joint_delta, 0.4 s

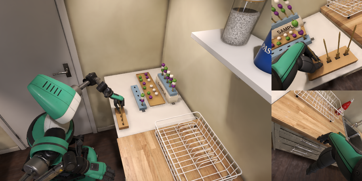R joints 79 118 -24 130 110 -74 26, 401 -356 93, 0 0 -100, 100 0 0, 96, tips 15 -12 123, 21 106 124, 4 106 125, -13 107 122, -28 104 102. L joints 99 60 -54 131 71 -89 82, 504 126 34, 6 -33 -94, -99 -17 0, 0, tips 15 -36 125, 17 -50 125, 6 -44 69, -10 -40 61, -21 -39 55. Torso joints 100. Base. Camera 541 -723 988, 7 74 -67, 100 -9 0

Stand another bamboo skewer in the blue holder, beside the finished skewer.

R499500500500500500500500 L533477519462529467480500t501491498i501507498m500500495r500499497l500499497 B500500500
